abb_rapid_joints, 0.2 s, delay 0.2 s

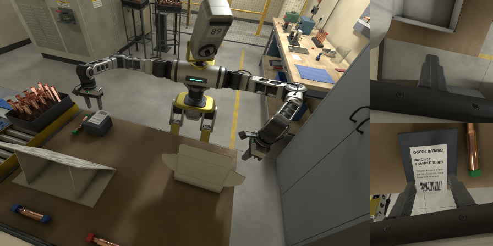R joints 112 107 -99 105 88 -97 -4, 291 -540 970, 11 0 -99, 4 -100 0, 55. L joints 114 55 -110 89 113 -86 -65, 474 283 1010, -2 -19 -98, -99 11 0, 0. Torso joints 385. Base. Camera 956 59 1630, -71 -8 -70, -18 98 7
T_ROB_R: MoveAbsJ [112.0,107.0,-98.6,105.2,87.5,-97.3,-3.9], vmax, fine, tool0;
T_ROB_R: g_MoveTo 55.1;
T_ROB_L: MoveAbsJ [114.0,55.3,-109.8,89.0,113.5,-85.6,-65.2], vmax, fine, tool0;
T_ROB_L: g_MoveTo 0.0;
Set_torso [385.0];
Set_base [0.0,0.0,0.0];

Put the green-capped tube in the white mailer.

T_ROB_R: MoveAbsJ [112.2,100.9,-96.4,77.7,82.4,-103.7,-28.8], vmax, fine, tool0;
T_ROB_L: MoveAbsJ [114.1,55.3,-109.7,88.9,113.5,-85.8,-65.2], vmax, fine, tool0;
T_ROB_L: g_MoveTo 0.3;
Set_torso [383.8];
Set_base [0.1,-0.1,0.0];
